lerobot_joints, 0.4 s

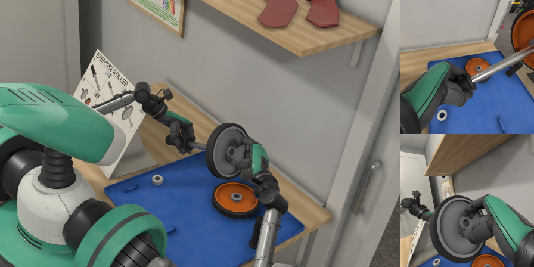R joints 32 45 -17 108 109 -38 -2, 524 -102 1175, 9 91 -41, 78 19 59, 27, tips 15 26 124, 23 66 125, 6 69 126, -11 43 56, -22 42 51. L joints 56 38 -37 97 74 -75 44, 536 76 1071, -25 -58 -78, -97 20 16, 0, tips 16 -40 122, 23 -55 123, 4 -48 122, -12 -52 119, -27 -56 108. Torso joints 303. Base. Camera -454 -726 2026, 65 50 -57, 66 -75 10
{"right_j1.pos": 32.1, "right_j2.pos": 45.0, "right_j3.pos": -17.0, "right_j4.pos": 107.9, "right_j5.pos": 109.0, "right_j6.pos": -37.5, "right_j7.pos": -2.3, "right_grip.pos": 28, "right_thumb_x.pos": 14.6, "right_thumb_y.pos": 26.2, "right_thumb_z.pos": 124.0, "right_index_x.pos": 23.3, "right_index_y.pos": 66.2, "right_index_z.pos": 125.4, "right_middle_x.pos": 5.8, "right_middle_y.pos": 69.3, "right_middle_z.pos": 125.9, "right_ring_x.pos": -10.6, "right_ring_y.pos": 42.8, "right_ring_z.pos": 55.6, "right_little_x.pos": -22.1, "right_little_y.pos": 41.7, "right_little_z.pos": 50.5, "left_j1.pos": 56.0, "left_j2.pos": 37.9, "left_j3.pos": -37.4, "left_j4.pos": 97.1, "left_j5.pos": 74.4, "left_j6.pos": -75.0, "left_j7.pos": 43.9, "left_grip.pos": 0, "left_thumb_x.pos": 16.4, "left_thumb_y.pos": -40.0, "left_thumb_z.pos": 122.0, "left_index_x.pos": 22.8, "left_index_y.pos": -55.5, "left_index_z.pos": 123.4, "left_middle_x.pos": 4.3, "left_middle_y.pos": -48.2, "left_middle_z.pos": 121.5, "left_ring_x.pos": -11.8, "left_ring_y.pos": -52.0, "left_ring_z.pos": 119.5, "left_little_x.pos": -27.1, "left_little_y.pos": -56.4, "left_little_z.pos": 108.2, "t1.pos": 302.6, "forward.pos": 0.0, "left.pos": 0.0, "turn_left.pos": 0.0}

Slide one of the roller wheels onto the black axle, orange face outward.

{"right_j1.pos": 33.0, "right_j2.pos": 43.2, "right_j3.pos": -20.4, "right_j4.pos": 108.2, "right_j5.pos": 105.6, "right_j6.pos": -35.0, "right_j7.pos": -0.9, "right_grip.pos": 12, "right_thumb_x.pos": 18.3, "right_thumb_y.pos": 57.7, "right_thumb_z.pos": 112.0, "right_index_x.pos": 21.1, "right_index_y.pos": 49.9, "right_index_z.pos": 120.0, "right_middle_x.pos": 5.7, "right_middle_y.pos": 53.2, "right_middle_z.pos": 119.8, "right_ring_x.pos": -10.7, "right_ring_y.pos": 42.6, "right_ring_z.pos": 55.8, "right_little_x.pos": -21.7, "right_little_y.pos": 41.6, "right_little_z.pos": 50.5, "left_j1.pos": 56.1, "left_j2.pos": 37.9, "left_j3.pos": -37.4, "left_j4.pos": 97.2, "left_j5.pos": 74.4, "left_j6.pos": -75.0, "left_j7.pos": 43.9, "left_grip.pos": 0, "left_thumb_x.pos": 16.2, "left_thumb_y.pos": -60.0, "left_thumb_z.pos": 113.8, "left_index_x.pos": 19.5, "left_index_y.pos": -40.6, "left_index_z.pos": 117.5, "left_middle_x.pos": 4.4, "left_middle_y.pos": -48.8, "left_middle_z.pos": 121.3, "left_ring_x.pos": -11.8, "left_ring_y.pos": -51.8, "left_ring_z.pos": 119.4, "left_little_x.pos": -26.3, "left_little_y.pos": -53.2, "left_little_z.pos": 107.5, "t1.pos": 302.6, "forward.pos": -0.1, "left.pos": 0.0, "turn_left.pos": 0.0}
